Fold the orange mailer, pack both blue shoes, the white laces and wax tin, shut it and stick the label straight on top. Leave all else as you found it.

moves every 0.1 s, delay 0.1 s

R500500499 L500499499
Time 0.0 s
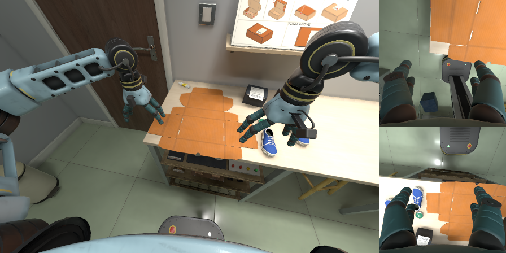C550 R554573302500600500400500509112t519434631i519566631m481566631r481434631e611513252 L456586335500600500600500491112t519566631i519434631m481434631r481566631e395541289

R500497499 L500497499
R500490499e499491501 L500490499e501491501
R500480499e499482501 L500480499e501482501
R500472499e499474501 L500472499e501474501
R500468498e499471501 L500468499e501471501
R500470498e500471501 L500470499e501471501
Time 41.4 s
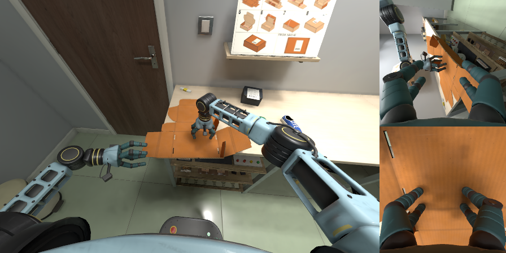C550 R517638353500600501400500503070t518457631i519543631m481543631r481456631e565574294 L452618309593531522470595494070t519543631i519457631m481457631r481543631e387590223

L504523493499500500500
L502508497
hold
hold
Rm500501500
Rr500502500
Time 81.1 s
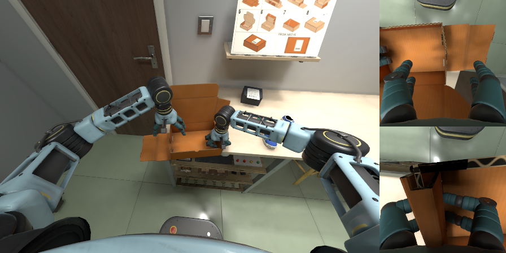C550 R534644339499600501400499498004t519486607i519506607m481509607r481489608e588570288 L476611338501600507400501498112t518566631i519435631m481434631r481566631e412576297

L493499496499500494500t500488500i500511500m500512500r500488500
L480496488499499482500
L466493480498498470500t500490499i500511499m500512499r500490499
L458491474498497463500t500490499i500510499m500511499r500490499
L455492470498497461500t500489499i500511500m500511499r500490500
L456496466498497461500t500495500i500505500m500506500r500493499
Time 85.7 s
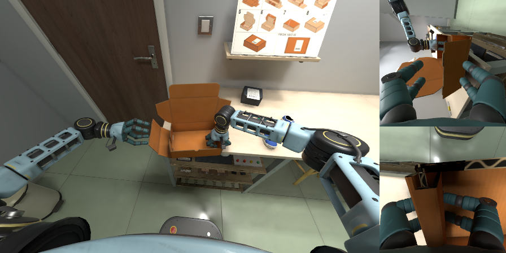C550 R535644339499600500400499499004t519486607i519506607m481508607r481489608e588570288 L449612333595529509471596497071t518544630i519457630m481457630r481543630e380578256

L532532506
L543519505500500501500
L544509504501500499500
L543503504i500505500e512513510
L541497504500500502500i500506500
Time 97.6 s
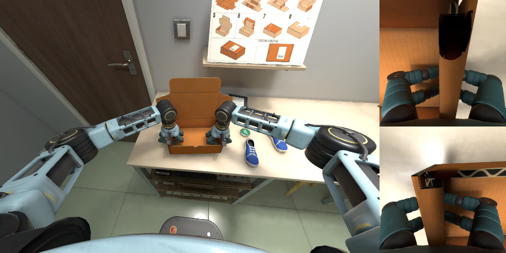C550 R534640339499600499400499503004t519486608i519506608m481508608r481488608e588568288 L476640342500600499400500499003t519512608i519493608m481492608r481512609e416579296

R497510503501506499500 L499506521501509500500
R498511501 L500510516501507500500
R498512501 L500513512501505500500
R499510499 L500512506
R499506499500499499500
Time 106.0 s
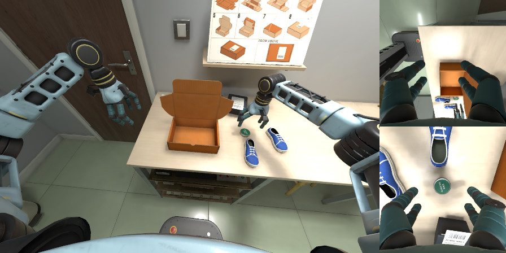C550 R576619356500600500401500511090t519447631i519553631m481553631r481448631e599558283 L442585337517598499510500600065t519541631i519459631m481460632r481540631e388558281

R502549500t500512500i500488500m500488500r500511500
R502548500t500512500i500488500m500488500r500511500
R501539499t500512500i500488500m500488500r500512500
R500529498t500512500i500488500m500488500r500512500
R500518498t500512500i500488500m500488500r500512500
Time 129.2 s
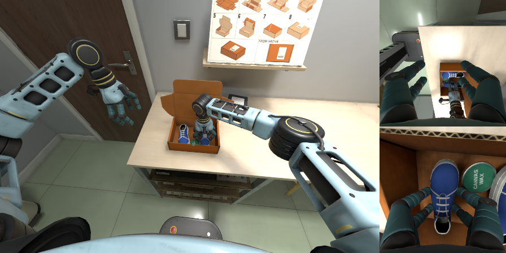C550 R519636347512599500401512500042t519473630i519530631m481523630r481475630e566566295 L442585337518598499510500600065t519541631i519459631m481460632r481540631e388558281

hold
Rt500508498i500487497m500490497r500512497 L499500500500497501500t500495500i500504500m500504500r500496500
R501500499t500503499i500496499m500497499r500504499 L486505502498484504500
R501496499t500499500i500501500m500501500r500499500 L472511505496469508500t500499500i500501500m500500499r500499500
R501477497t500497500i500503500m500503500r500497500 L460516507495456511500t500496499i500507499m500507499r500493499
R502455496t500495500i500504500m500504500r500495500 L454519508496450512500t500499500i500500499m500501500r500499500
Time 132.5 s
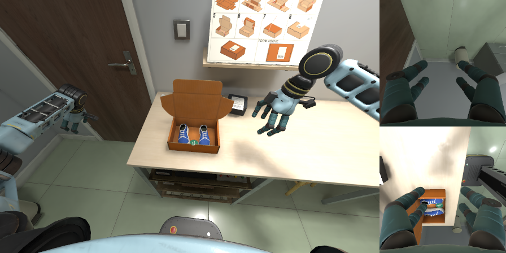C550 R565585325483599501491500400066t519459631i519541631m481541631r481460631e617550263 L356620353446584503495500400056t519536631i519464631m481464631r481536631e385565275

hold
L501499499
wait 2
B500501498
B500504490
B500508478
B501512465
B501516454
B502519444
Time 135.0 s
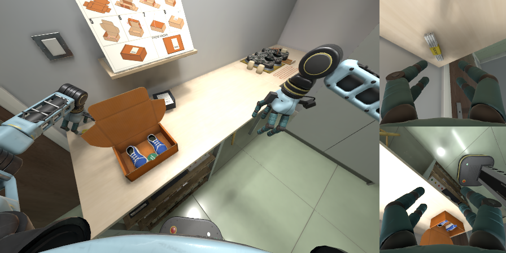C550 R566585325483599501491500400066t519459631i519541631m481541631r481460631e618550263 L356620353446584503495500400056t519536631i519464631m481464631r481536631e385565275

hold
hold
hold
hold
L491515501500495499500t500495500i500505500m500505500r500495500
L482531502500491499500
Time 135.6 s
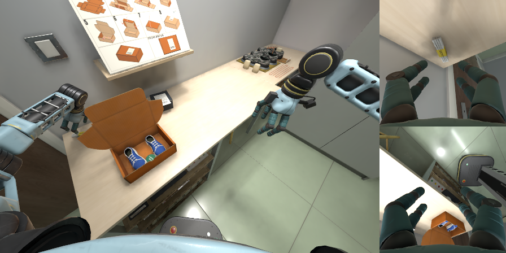C550 R565585325483599501491500400066t519459631i519541631m481541631r481460631e617550263 L356620353446584503495500400056t519536631i519464631m481464631r481536631e385565275

L477540502500491499500t500495500i500505500m500505500r500495500
L477540501t500495500i500505500m500505500r500495500
L481532499t500495500i500505500m500505500r500495500
L486524498t500495500i500505500m500505500r500495500
L491514498t500495500i500505500m500505500r500495500
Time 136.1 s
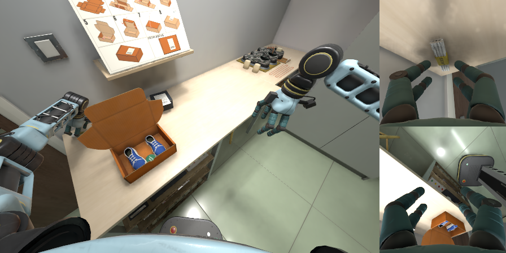C550 R565585325483599501491500400066t519459631i519541631m481541631r481460631e618549263 L349633354447585498503500400041t519528631i519471631m481471631r481529631e390570281

L496507498t500495500i500505500m500505500r500495500
Lt500495500i500505500m500505500r500495500
Lt500495500i500505500m500505500r500495500
Lt500495500i500505500m500505500r500495500
Lt500495500i500505500m500505500r500495500
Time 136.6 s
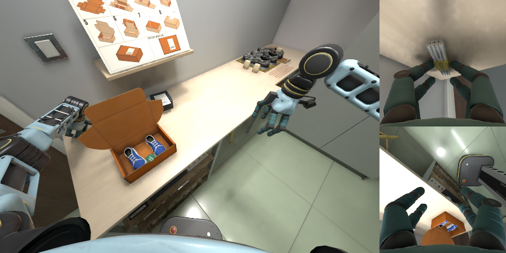C550 R565585325483599501491500400066t519459631i519541631m481541631r481460631e617549263 L346636354447585498503500400026t519521631i519478631m481478631r481522631e392571282

Lt500495500i500505500m500505500r500495500
Lt500495500i500505500m500505500r500495500
Lt500495500i500505500m500505500r500495500
Lt500495500i500505500m500505500r500495500
Lt500495500i500505500m500505500r500495500
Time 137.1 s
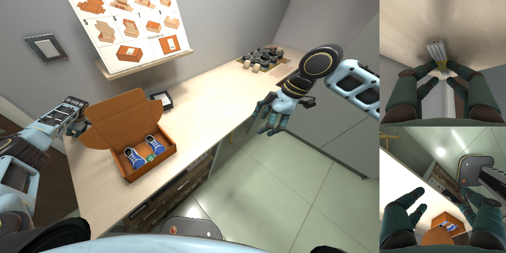C550 R565585325483599501491500400066t519459631i519541631m481541631r481460631e617550263 L346636354447585498503500400013t519514631i519484631m481485631r481515631e392571282

Lt500495500i500506500m500505500r500495500
Lt500494500i500506499m500505500r500495500
Lt500494499i500507499m500505500r500495500
Lt500493499i500508499m500505500r500495500
L502497498t500497499i500503499m500505500r500495500
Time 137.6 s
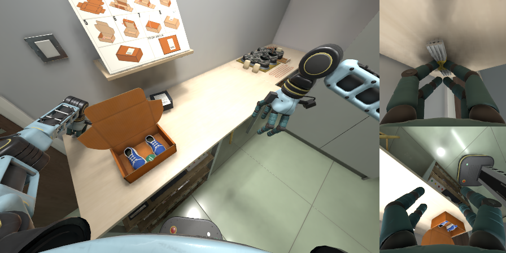C550 R565585325483599501491500400066t519459631i519541631m481541631r481460631e617550264 L346636354447585498503500400006t518508632i519486632m481492631r481508631e392571282

L512482496m500506500r500495500
L522465491500503499500m500507499r500493499
L526459481499512496500t500493497i500511496m500507496r500493496
L524464470498523494500t500490496i500517494m500512493r500488493
L519473460497531492500t500487494i500521491m500517490r500483490
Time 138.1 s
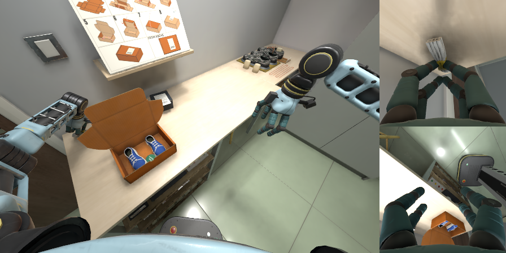C550 R565585325483599501491500400066t519459631i519541631m481541631r481460631e618549263 L351629352448585500500500400005t518507632i519486633m481494633r481506633e387568276

L516480454497536492500
L516483451497537493500r500484492
L519484448498537493500
L525483443498535494500
L531481437497532494500e499446435
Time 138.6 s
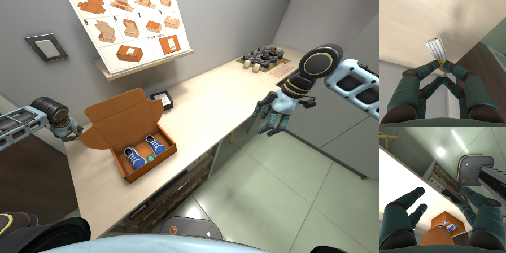C550 R565585325483599501491500400066t519459631i519541631m481541631r481460631e618550264 L358621337459589519457499410002t518506631i519488632m481495632r481506631e374553252

L535480434496529495500
L535481435496526496500
L527486452497519497500
hold
L508496488
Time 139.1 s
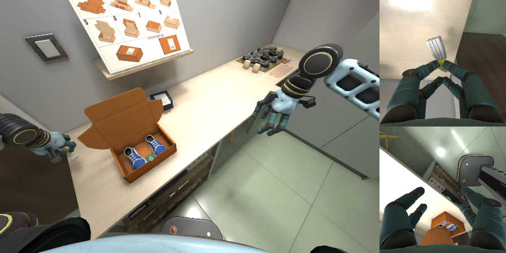C550 R565585326483599501491500400066t519459631i519541631m481541631r481460631e617550264 L370614314473592528426499433002t518506631i519488632m481495632r481506631e376533228

hold
hold
L501499499500500499500
hold
L500499499
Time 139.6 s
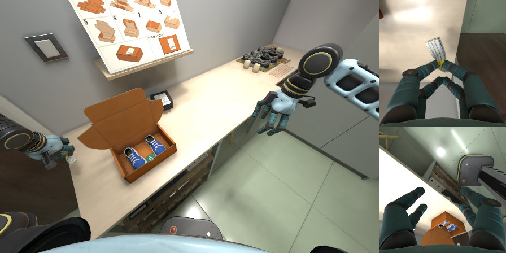C550 R565585326483599501491500400066t519459631i519541631m481541631r481460631e617550264 L372613311476593529423500436002t518506631i519488632m481495632r481506631e377531225

hold
hold
L500500500
L501499501 B500500502
L502499502500501500500 B500499503
L502499504 B500498505
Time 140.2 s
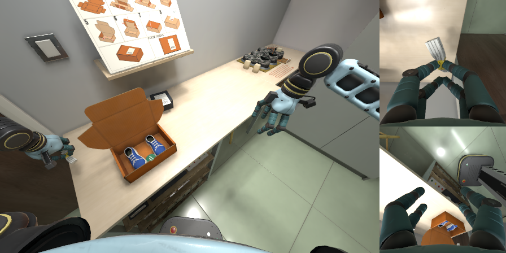C550 R565585326483599501491500400066t519459631i519541631m481541631r481460631e617550264 L372613311476593529423500436002t518506631i519488632m481495632r481506631e376531226

L503499505500502500500 B500498505
L504499507 B500498507
L504499508500502501500 B500498508
L504500509500502500500 B500497509
L505500511501503500500 B499497510
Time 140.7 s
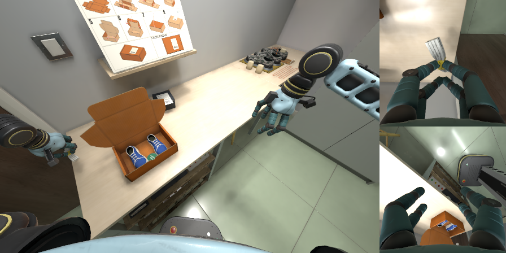C550 R565585326483599501491500400066t519459631i519541631m481541631r481460631e617550264 L373613314477593529422500438002t518506631i519488632m481495632r481506631e376532228

L507499512501503500500 B499496512
L508499514501503500500 B500496513
L508499515500504500500 B500496514
L509499517500504500500 B500496515
L509499518500504500500 B499495516
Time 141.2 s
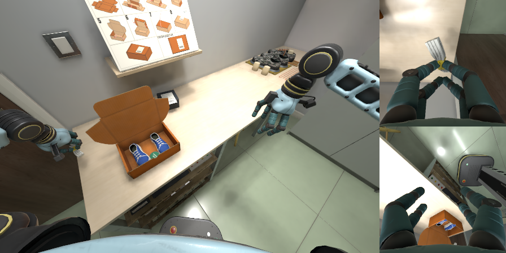C550 R565585326483599501491500400066t519459631i519541631m481541631r481460631e617550263 L375613320478593530419500441002t518506631i519488632m481495632r481506631e374535232

L510499519501504500500 B500495517
L511499519501505500500 B499495518
L512499520501505500500 B500494519
L513500522500505500500 B499494519
L514499522500505501500 B500494520
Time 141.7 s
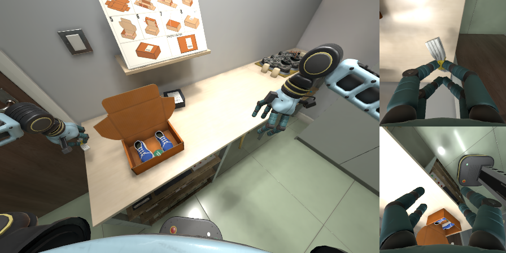C550 R565585325483599501491500400066t519459631i519541631m481541631r481460631e618550263 L379613328480593532416500446002t518506631i519488632m481495632r481506631e373540239

L515499524500506501500 B499494521
L515499523501506500500 B500493523
L516499524501506500500 B499493523
L517499524501506500500 B500493523
L518499525500506500500 B499493524
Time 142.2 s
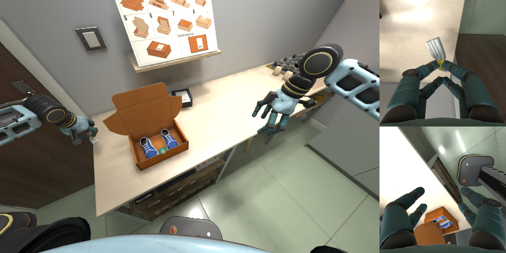C550 R565585325483599501491500400066t519459631i519541631m481541631r481460631e617549263 L385613337482593533412500453002t518506631i519488632m481495632r481506631e373547247

L519499525500507500500 B500492525
L520499526500507500500 B499492525
L521499526501507500500 B500492525
L522499526501507500500 B499492525
L522499525501507500500 B500492526
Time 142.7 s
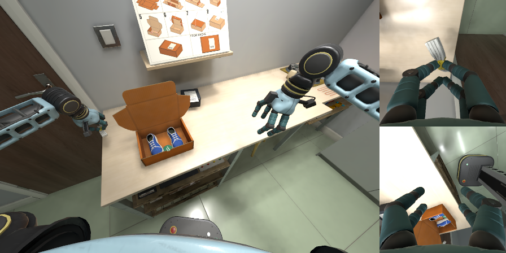C550 R565585325483599501491500400066t519459631i519541631m481541631r481460631e617549263 L392613347485593534408500461002t518506631i519488632m481495632r481506631e374555257

L522499525501507500500 B499492526
L523499525500507500500 B500492527
L524500525500507500500 B499492526
L525499524500507500500 B500492526
L525499523501507500500e516510528 B499492526
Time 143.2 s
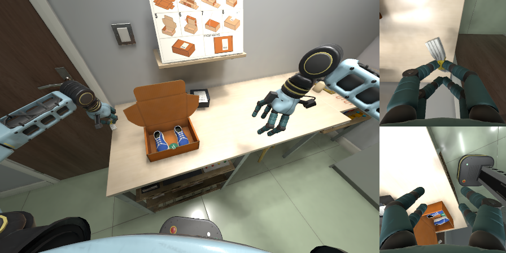C550 R565585325483599501491500400066t519459631i519541631m481541631r481460631e617549263 L401613358489593535405500470002t518506631i519488632m481495632r481506631e379562267

L525499523501507500500 B500492527
L525499523501507500500 B499493527
L526499522501507500500 B499493526
L526499521500506500500 B499492525
L526499520501506500500 B500492525
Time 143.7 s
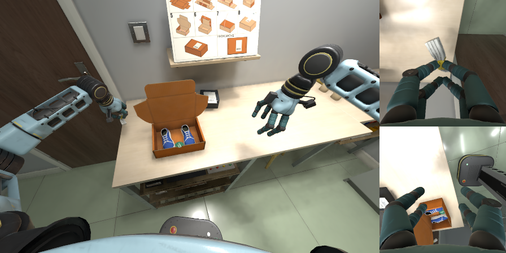C550 R565585325483599501491500400066t519459631i519541631m481541631r481460631e618550262 L411613367492593537402500479002t518506631i519488632m481495632r481506631e385566276

L527499520501506500500 B500492525
L526499519501507500500 B500493524
L525499518500507500500 B499493524
L525498517500507500500 B499493523
L525499516500506500500 B499493523
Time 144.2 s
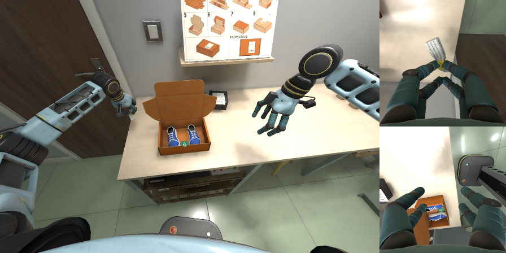C550 R565585325483599501491500400066t519459631i519541631m481541631r481460631e617549262 L421613375496593537401500488002t518506631i519488632m481495632r481506631e392568284

L525499515501506500500 B500493522
L525499515501505500500 B500494521
L523500514501505500500 B500494520
L522499513500505500500 B499494520
L521499511500505500500 B499494519
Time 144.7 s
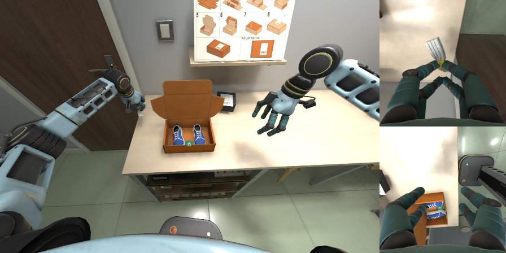C550 R565585325483599501491500400066t519459631i519541631m481541631r481460631e617549263 L431613382499593537400500496002t518506631i519488632m481495632r481506631e401569291

L521499510500505500500 B500495518
L520499509501505500500 B500495517
L519500510501505500500 B500495516
L518499509500504500500 B499495515
L517499507500504500500 B500496513
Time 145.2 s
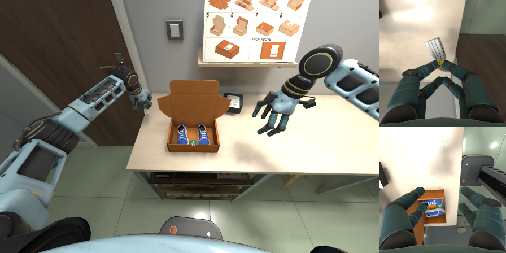C550 R565585325483599501491500400066t519459631i519541631m481541631r481460631e617549263 L438613386501593538400500502002t518506631i519488632m481495632r481506631e406569295

L516499506500503500500 B500496512
L514499505501503500500 B500497511
L512499505501503500500 B499497511
L511499504 B499497509
L509499503500502500500 B500497508
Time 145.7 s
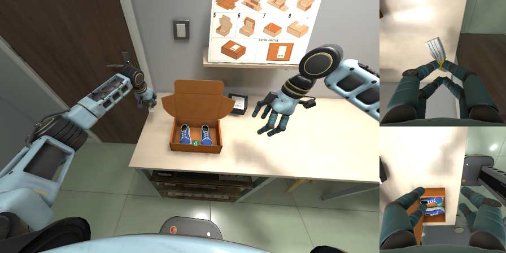C550 R565585325483599501491500400066t519459631i519541631m481541631r481460631e617549263 L444613388502593538400500506002t518506631i519488632m481495632r481506631e411569298

L508499503500502500500 B500498506
L507499503 B500499505
L505500502 B500499504
L503499500500501500500 B500499503
L502499499
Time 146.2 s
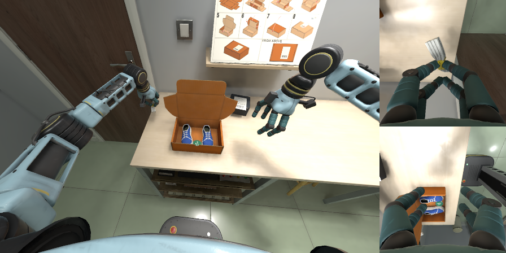C550 R565585325483599501491500400066t519459631i519541631m481541631r481460631e617550263 L447613390503593537400500508002t518506631i519488632m481495632r481506631e414569299

hold
L501499499
hold
hold
hold
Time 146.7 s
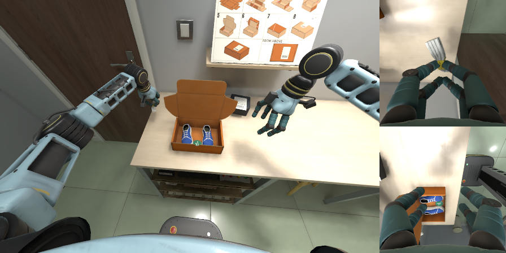C550 R565585325483599501491500400066t519459631i519541631m481541631r481460631e617549263 L448613390503593537400500509002t518506631i519488632m481495632r481506631e415569300

L501498476
L502497453
L502496433
L503495424499500500500
L508496423498500500500
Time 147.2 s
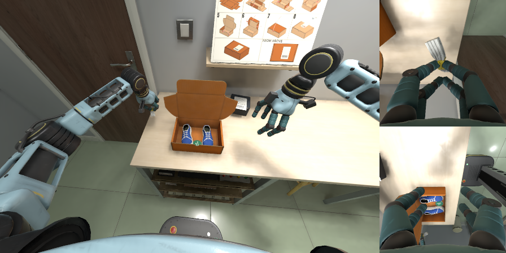C550 R565585325483599501491500400066t519459631i519541631m481541631r481460631e617549263 L448612377503592538400500509002t518506631i519488632m481495632r481506631e406571294

L517496427
L534497439
L550497454497500500500
L564497473e532507523
L571497489
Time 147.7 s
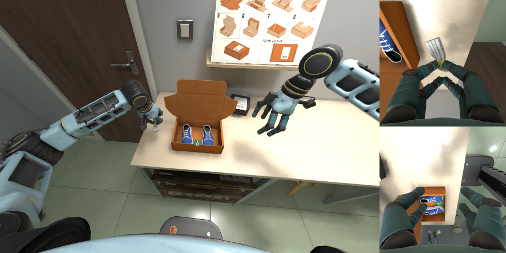C550 R565585325483599501491500400066t519459631i519541631m481541631r481460631e617550264 L459611354503593537400500509002t518506631i519488632m481495632r481506631e397573287

L575497500
L576498504499500500500
L576498506
L576498506
L576497507500500499500
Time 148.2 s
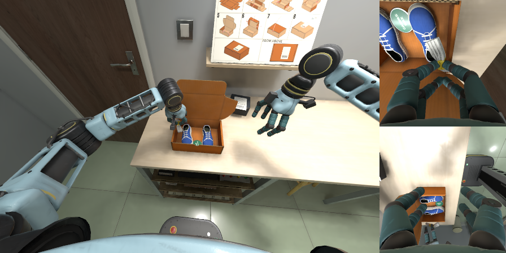C550 R565585325483599501491500400066t519459631i519541631m481541631r481460631e617549263 L488611354502594534400499508002t518506631i519488632m481495632r481506631e418575299

L572497506
L553498504500500499500
hold
hold
hold
